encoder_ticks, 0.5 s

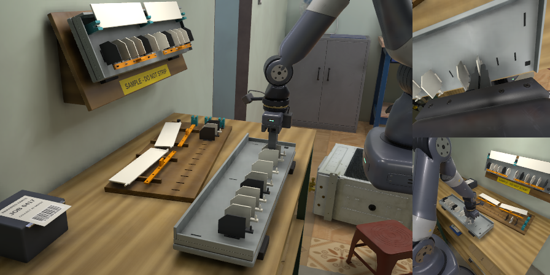R joints -15 39 107 0 34 15, 414 96 65, -1 0 -100, -1 -100 0, 1. Torso joints 530. Base. Camera 265 1096 467, 30 -89 -34, -94 -33 2
1878,2495,3269,2053,2432,2217,1,530,0,0,2048

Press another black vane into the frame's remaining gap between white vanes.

1880,2462,3266,2052,2469,2216,25,530,0,0,2048
